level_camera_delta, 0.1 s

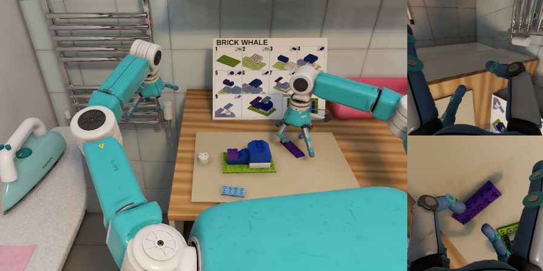R 281 625 852, 0 100 -1, -93 0 -37, 36, tips 0 -27 110, 93 0 111, 0 23 109, -91 0 113. L -172 528 928, -5 93 36, -65 -30 69, 46, tips 0 30 123, 96 0 108, 0 -30 123, -96 0 109. Base. Camera 667, -1 58 82, 100 1 0

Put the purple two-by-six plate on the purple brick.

R500517501501500500503t500502501i503500497m500502503r495500496 L500500500500500500499t500500500i499500501m500500500r500500500 B500500500
